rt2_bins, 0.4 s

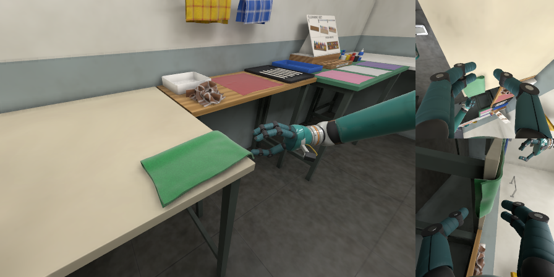R 434 -384 774, 46 88 -11, -16 20 97, 59, tips 0 -39 146, 12 37 147, -12 37 147. L 457 138 925, 32 -39 -86, 94 2 34, 30, tips 0 24 146, 12 -23 147, -12 -23 147. Base. Head -33 34. Camera 182 -48 1062, 69 -45 -56, -55 -84 0

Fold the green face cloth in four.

0 137 137 125 161 153 118 124 128 127 128 128 130 128 128 130 128 128 128 128 128 128 128 194 128 128 128 128 128 128 128 128 128 128 128 128 128 128
